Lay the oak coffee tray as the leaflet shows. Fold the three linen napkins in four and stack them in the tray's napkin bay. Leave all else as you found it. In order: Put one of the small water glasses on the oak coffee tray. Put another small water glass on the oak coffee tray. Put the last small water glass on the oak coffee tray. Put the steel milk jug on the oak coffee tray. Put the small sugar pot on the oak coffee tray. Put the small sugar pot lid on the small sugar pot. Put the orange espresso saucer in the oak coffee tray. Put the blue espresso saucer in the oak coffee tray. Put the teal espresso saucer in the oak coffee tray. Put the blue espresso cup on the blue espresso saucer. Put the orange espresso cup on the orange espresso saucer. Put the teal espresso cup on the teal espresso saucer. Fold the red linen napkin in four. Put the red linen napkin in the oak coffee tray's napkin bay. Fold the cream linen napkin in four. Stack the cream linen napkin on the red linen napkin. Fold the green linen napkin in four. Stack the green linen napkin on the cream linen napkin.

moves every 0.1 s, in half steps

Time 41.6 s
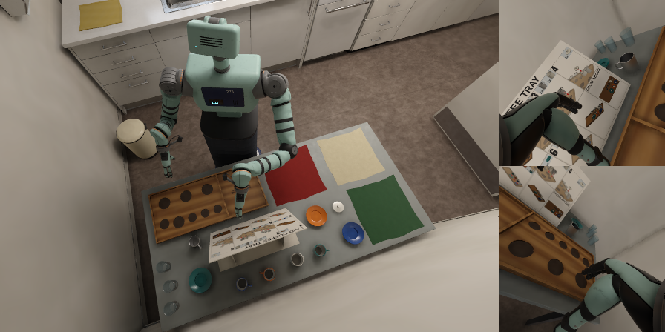C567 R395769362500600500495500400081t513490603i518589604m503590605e379771440 L483764310500600500505500600081t513510603i518411604m503411605e542745373

R502496502 L502496502
B500499502
B499496507
R500498502 L500498502 B497491514
B495487522
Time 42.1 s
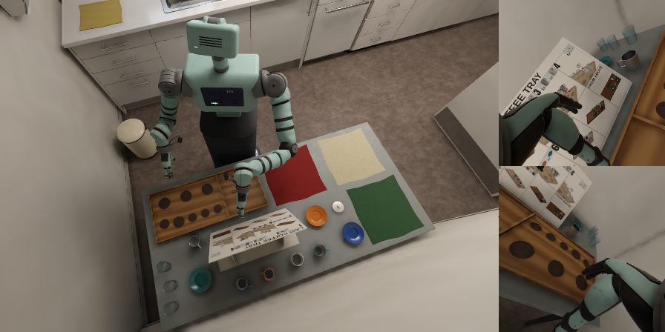C567 R395769361500600500498500400081t513490603i518589604m503590605e378771439 L485764311500600500502500600081t513510603i518411604m503411605e542745376

B494483529
B493478535
B492474542
B491471548
B491468554
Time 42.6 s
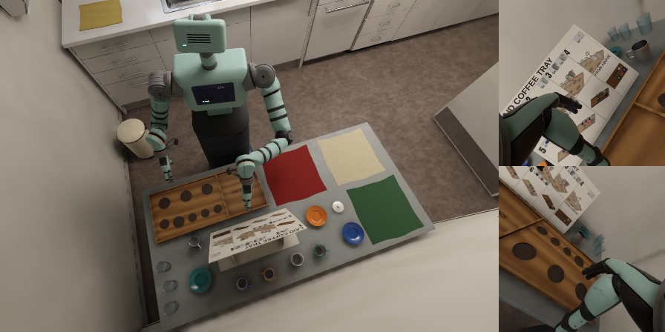C567 R395769355500600500514500401081t513490603i518589604m503590605e367771430 L492764320500600500486500599081t513510603i518411604m503411605e538745391

B490464559
B489461564
B488458568
B488456572
B487454575
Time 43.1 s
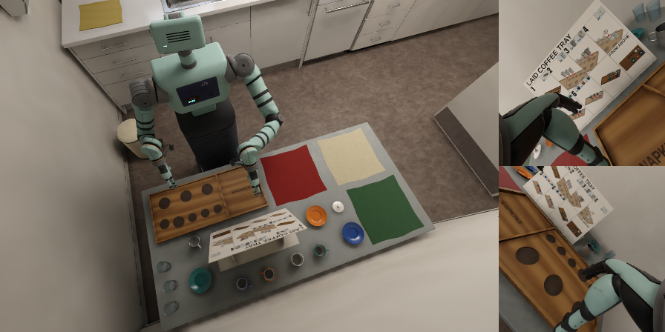C567 R397769346500600500539500408081t513490603i518589604m503590605e351771411 L500764337500600500461500592081t513510603i518411604m503411605e527745417

B487452578
B487451580
B487451581
B486450582
B486450582
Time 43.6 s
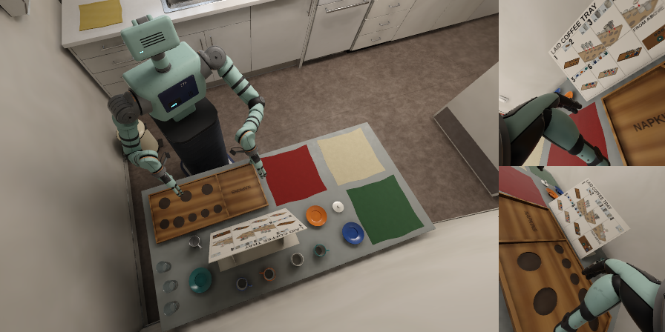C567 R403769335500600500566500425081t513490603i518589604m503590605e339771383 L504764358500600500434500575081t513510603i518411604m503411605e505745443

B487450581
B487451580
B487452579
B487453576
B488455573
